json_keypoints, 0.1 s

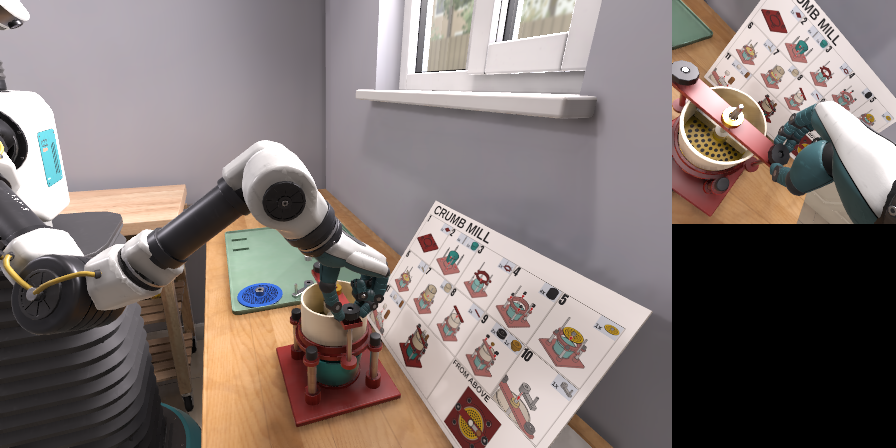R 568 -493 191, -1 0 -100, 99 17 -1, 20, tips 14 29 123, 23 64 125, 6 63 124, -10 40 63, -21 39 57. Base. Camera 405 -899 490, 30 88 -36, 95 -32 1
{"arm": {"points": [568.6, -493.0, 311.3, 548.5, -496.6, 191.4, 587.5, -489.9, 191.2], "thumb": [14.0, 29.2, 123.5], "index": [23.4, 64.3, 124.8], "middle": [6.4, 63.1, 124.3], "ring": [-9.8, 40.3, 62.8], "little": [-20.7, 39.1, 56.7]}, "base": [0.0, 0.0, 0.000]}

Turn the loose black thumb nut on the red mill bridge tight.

{"arm": {"points": [568.3, -491.6, 311.4, 556.3, -489.1, 191.4, 579.9, -495.5, 191.4], "thumb": [18.0, 54.2, 114.5], "index": [21.4, 51.3, 120.8], "middle": [5.4, 52.1, 120.3], "ring": [-9.8, 40.4, 60.4], "little": [-20.3, 39.4, 55.1]}}
